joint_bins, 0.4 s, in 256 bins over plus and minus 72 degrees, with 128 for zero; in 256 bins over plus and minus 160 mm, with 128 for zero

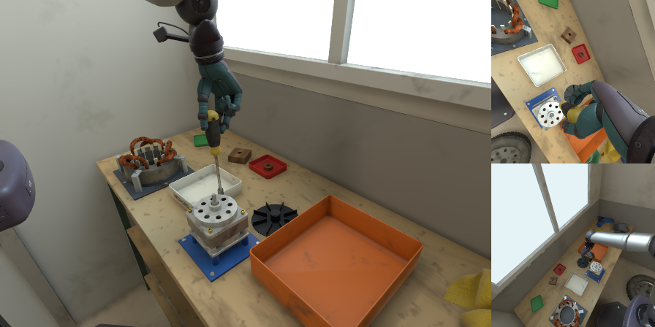R joints 28 28 12 91 -3 53 -43, 507 -156 1122, -40 -26 -88, 80 36 -47, 44, tips 15 18 124, 24 77 125, 7 77 126, -10 40 66, -21 39 60. Torso joints 800. Base. Camera 221 -652 1360, 51 69 -51, 78 -62 -5

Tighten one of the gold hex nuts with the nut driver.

145 132 152 128 121 141 49 117 128 128 128 128 128 128 128 128 128 128 128 128 128 128 128 128 128 128 128
